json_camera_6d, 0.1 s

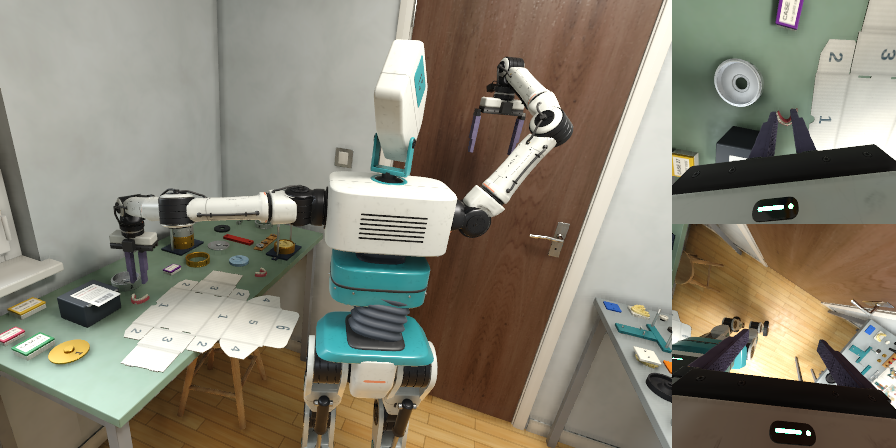R 525 -251 1284, -9 92 38, 100 7 6, 128. L -653 182 1256, -9 92 38, 100 8 4, 25. Base. Camera 1566, 9 -92 -38
{"right": {"position": [0.525, -0.251, 1.284], "rotation": [-0.030, -0.382, 0.924, 0.996, 0.069, 0.061], "gripper": 0.128}, "left": {"position": [-0.653, 0.182, 1.256], "rotation": [-0.011, -0.384, 0.923, 0.996, 0.076, 0.044], "gripper": 0.025}, "base": [0.000, 0.000, 0.000]}

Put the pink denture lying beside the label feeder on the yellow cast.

{"right": {"position": [0.525, -0.250, 1.287], "rotation": [-0.030, -0.380, 0.925, 0.996, 0.070, 0.061], "gripper": 0.128}, "left": {"position": [-0.652, 0.181, 1.259], "rotation": [-0.012, -0.375, 0.927, 0.996, 0.077, 0.044], "gripper": 0.025}, "base": [-0.011, -0.001, 0.008]}
